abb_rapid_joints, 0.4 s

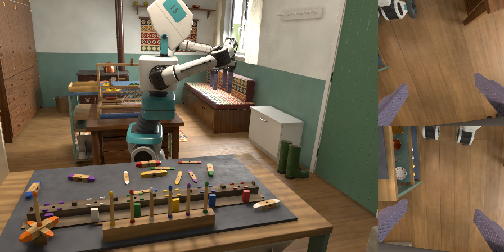R joints 111 11 -86 81 110 -100 73, 441 -4 325, 0 0 -100, 0 100 0, 128. L joints -30 122 28 95 117 -82 19, 440 419 259, 0 0 -100, 0 100 0, 128. Torso joints 367. Base. Camera 47 -1655 630, 10 95 -31, 99 -10 3
T_ROB_R: MoveAbsJ [111.2,10.8,-86.4,81.4,109.7,-100.2,73.1], vmax, fine, tool0;
T_ROB_R: g_MoveTo 128.0;
T_ROB_L: MoveAbsJ [-30.4,121.9,28.1,95.1,116.7,-81.8,19.1], vmax, fine, tool0;
T_ROB_L: g_MoveTo 128.0;
Set_torso [367.3];
Set_base [0.0,0.0,0.0];

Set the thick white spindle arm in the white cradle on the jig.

T_ROB_R: MoveAbsJ [109.0,21.1,-86.9,90.8,107.4,-100.8,69.8], vmax, fine, tool0;
T_ROB_R: g_MoveTo 88.0;
T_ROB_L: MoveAbsJ [-30.4,121.9,28.1,95.1,116.7,-81.9,19.2], vmax, fine, tool0;
Set_base [0.1,0.0,0.0];
